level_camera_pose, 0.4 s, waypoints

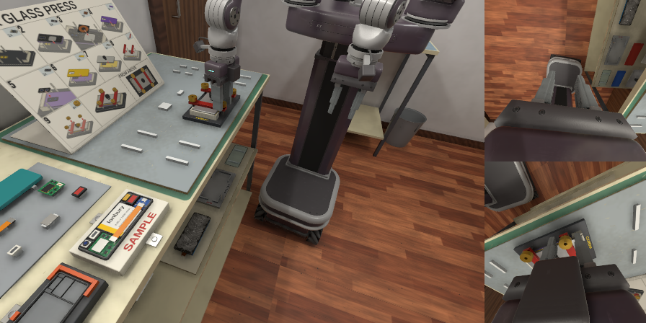R -38 349 624, 0 100 0, -51 -1 -86, 36. L 273 306 541, 0 100 1, -90 -1 44, 40. Base. Camera 1253, 4 68 73, 100 -6 0
R491587406500600500449499414036 L568576385500600501410499544040 B500500500

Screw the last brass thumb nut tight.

R490587406500600499519499402000
